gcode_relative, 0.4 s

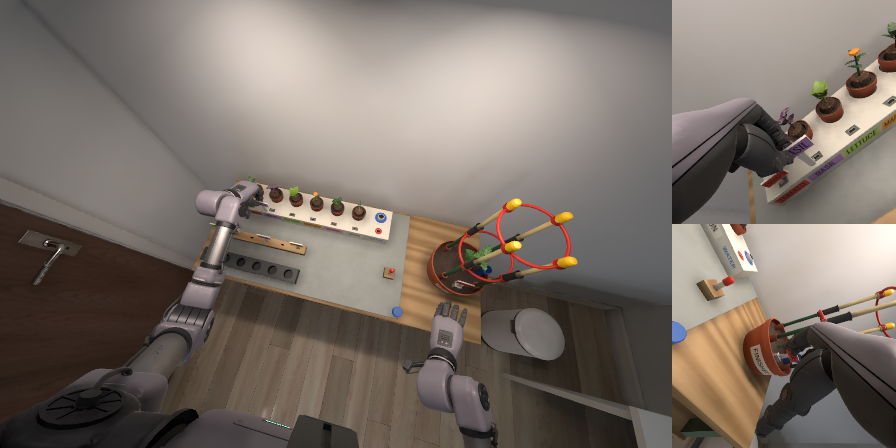R 281 -314 171, 24 -51 -83, 97 11 21, 96, tips 15 -12 123, 26 105 124, 5 106 125, -16 106 122, -40 102 103. L 553 398 172, 9 -1 -100, -99 9 -9, 0, tips 14 -41 124, 21 -53 125, 5 -53 125, -12 -42 56, -28 -39 51. Base. Camera 217 13 924, 39 9 -92, 23 -97 0

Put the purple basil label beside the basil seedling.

T2 G91 G1 X15.1 Y-5.9 Z-14.1 A-0.1 B-0.7 C0.4 S0.0
